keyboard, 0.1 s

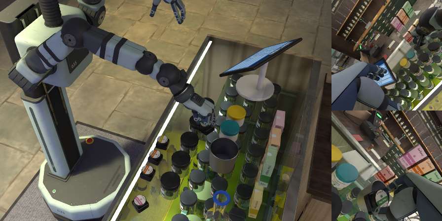R 123 836 752, 16 98 -8, 89 -18 -43, 21, tips 13 15 104, 13 60 106, 5 38 53, -8 36 47. L -1 627 1023, 0 100 0, -93 0 38, 81, tips 13 10 103, 18 -89 104, 3 -89 105, -11 -90 102. Camera 975, 0 72 69, 100 0 0

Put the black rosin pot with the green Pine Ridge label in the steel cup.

R> d14 f1 s11 x15
